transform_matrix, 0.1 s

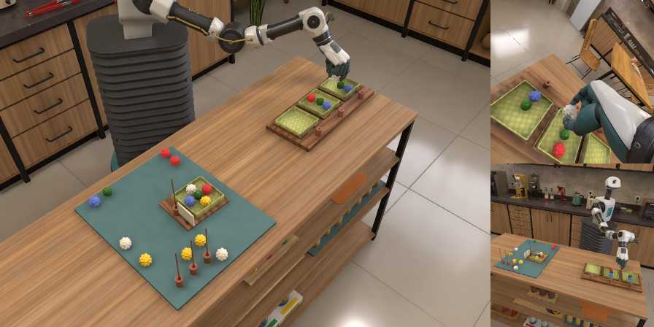R 654 -529 130, 0 -1 -100, 67 -74 0, 15, tips 16 27 124, 15 68 125, 7 45 64, -10 42 58, -21 41 52. Base. Camera -3 -1822 1095, 17 69 -71, 97 -24 0
matrix: 0.745 0.667 -0.001 0.654 0.667 -0.745 -0.007 -0.529 -0.005 0.004 -1.000 0.130; gripper: 0.015; thumb: 0.016 0.027 0.124; index: 0.015 0.068 0.125; middle: 0.007 0.045 0.064; ring: -0.010 0.042 0.058; little: -0.021 0.041 0.052
base: 0.000 0.000 0.000

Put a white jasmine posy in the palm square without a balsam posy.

matrix: 0.745 0.667 0.001 0.654 0.667 -0.745 -0.004 -0.529 -0.002 0.004 -1.000 0.130; gripper: 0.000; thumb: 0.015 0.034 0.123; index: 0.016 0.062 0.124
base: 0.005 0.019 0.047
